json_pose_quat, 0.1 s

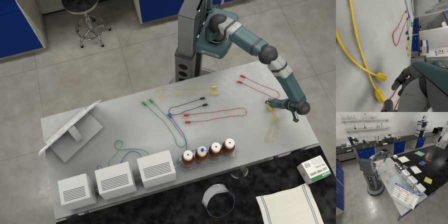R 502 -186 26, -14 57 -81, -97 -23 0, 13, tips 17 27 107, 17 67 108, 6 44 74. Base. Camera 297 -1255 1943, -17 37 -91, 93 37 -3
{"arm": {"position": [0.502, -0.186, 0.026], "rotation": [0.192, -0.745, 0.591, 0.244], "gripper": 0.013, "thumb": [0.017, 0.027, 0.107], "index": [0.017, 0.067, 0.108], "middle": [0.006, 0.044, 0.074]}, "base": [0.000, 0.000, 0.000]}

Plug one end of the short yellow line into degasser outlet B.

{"arm": {"position": [0.502, -0.186, 0.014], "rotation": [0.192, -0.746, 0.591, 0.241], "gripper": 0.014, "index": [0.018, 0.066, 0.108], "middle": [0.007, 0.044, 0.073]}}
